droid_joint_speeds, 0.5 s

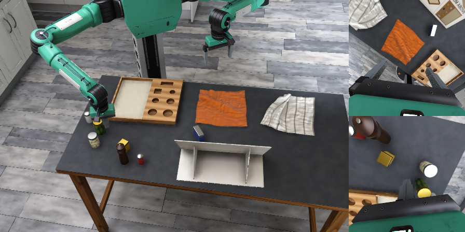R joints 101 58 -120 94 95 -69 43, 599 -411 125, 0 -1 -100, -17 -98 1, 0. L joints 101 36 -86 95 100 -100 60, 603 167 354, 0 0 -100, 0 -100 0, 110. Torso joints 671. Base. Camera 1762 -394 1363, -65 18 -74, 33 94 -6

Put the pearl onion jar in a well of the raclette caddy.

[0.00, 0.00, 0.00, -0.01, 0.00, -0.01, -0.01, 0.64, 0.00, 0.00, 0.00, 0.00, 0.00, 0.00, 0.00, 0.00, 0.000, 0.000, 0.000, 0.000]
